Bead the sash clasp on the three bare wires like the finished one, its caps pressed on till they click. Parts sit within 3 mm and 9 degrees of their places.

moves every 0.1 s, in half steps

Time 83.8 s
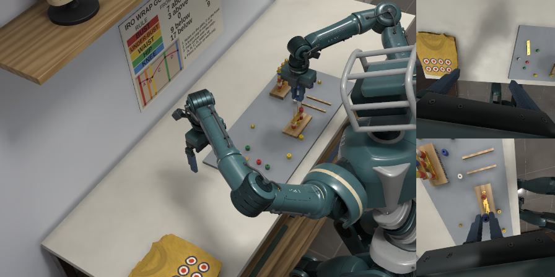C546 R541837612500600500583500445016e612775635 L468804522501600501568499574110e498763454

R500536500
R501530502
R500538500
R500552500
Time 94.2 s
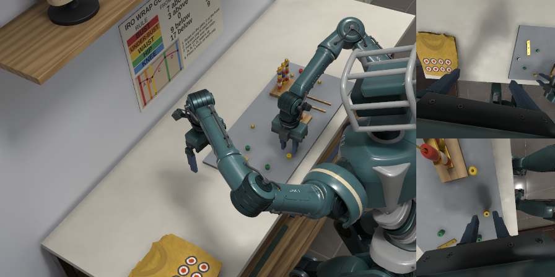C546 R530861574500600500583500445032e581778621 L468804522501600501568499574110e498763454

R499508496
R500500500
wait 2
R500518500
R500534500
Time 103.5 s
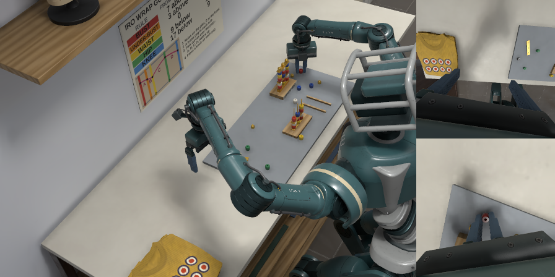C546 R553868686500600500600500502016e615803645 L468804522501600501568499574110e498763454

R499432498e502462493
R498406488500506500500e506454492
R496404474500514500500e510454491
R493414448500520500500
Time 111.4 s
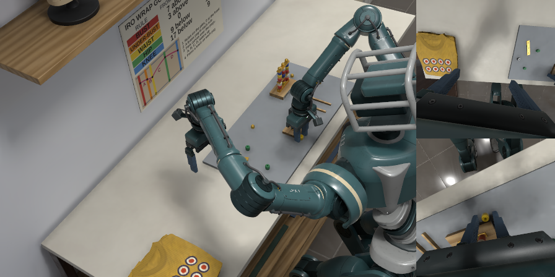C546 R543867595500600500431500428031e596770625 L468804522501600501568499574110e498764454

hold
hold
R500500500500500500469
hold
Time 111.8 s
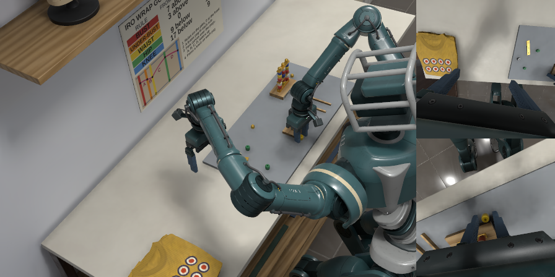C546 R543868595500600500431500428028e596770625 L468804522501600501568499574110e498763454

hold
hold
hold
hold
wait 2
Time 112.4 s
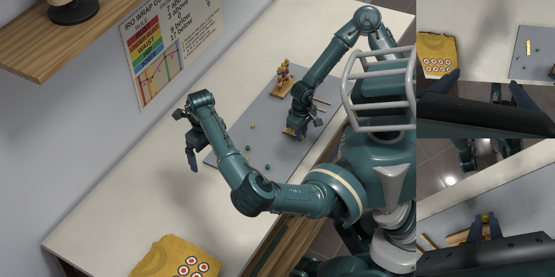C546 R543868595500600500431500428016e596770625 L468804522501600501568499574110e498763454

R500478500500494500500
R500458500500488500500
R500456500500476500500
R500466500500466500500
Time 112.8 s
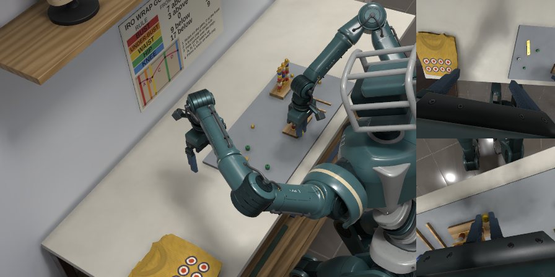C546 R543861595500600500440500420016e599768626 L468804522501600501568499574110e498763454

R499474502500462500500
R499474502500462500500
R499476502500462500500
R499474502500460500500
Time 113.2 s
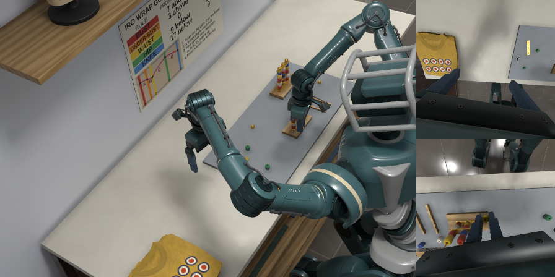C546 R543855595500600500465500406016e602769628 L468804522501600501568499574110e498763454

R499474502500460500500
R499474502500462500500
R497476505500462500500
R497476505499460498500e505500503
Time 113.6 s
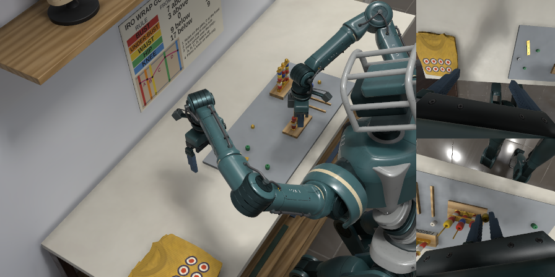C546 R542850596500600500493500400016e604770629 L468804522501600501568499574110e498763454

R498476507499460498500
R496474507500462500500
R496474507500462500500
R496476507500462500500
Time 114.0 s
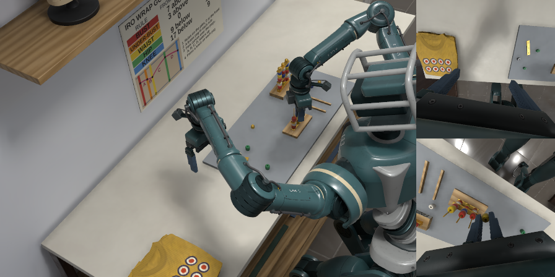C546 R542845597500600500520499402016e606770630 L468804522501600501568499574110e498763454

R495478510500462500500
R495478512500460500500
R495478512500460500500
R493478512500460500500
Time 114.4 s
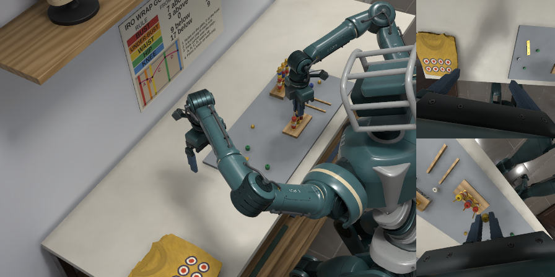C546 R541840600500600499547499412016e607772632 L468804522501600501568499574110e498763454

R494478514502462499500e502500501
R492480515502462499500e502500501
R493482517500460500500e503504503
R493486519500460500500
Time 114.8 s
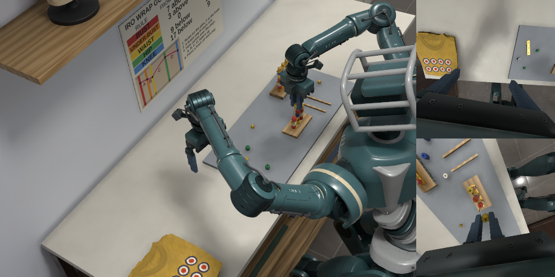C546 R539836603500600500570500429016e607773632 L468804522501600501568499574110e498763454

R491488519500462500500
R491492517500466500500
R493496512500478500500
hold
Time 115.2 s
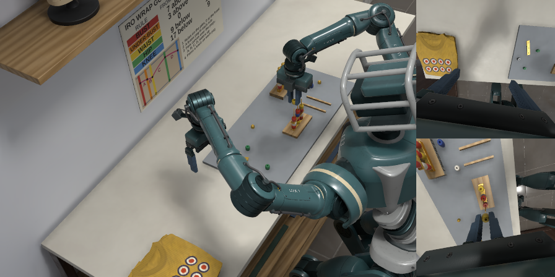C546 R538835606500600500583500444016e607775633 L468804522501600501568499574110e498763454

hold
hold
hold
R500518500
R500534500
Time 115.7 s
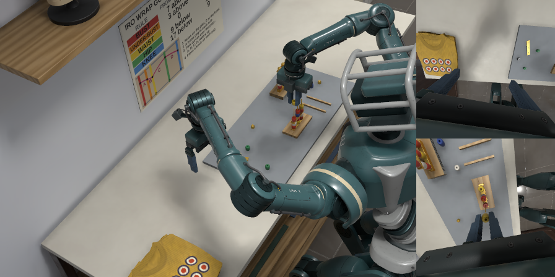C546 R538837606500600500583500444016e607775634 L468804522501600501568499574110e498763454

R500538500
R500526500
R500514500
hold
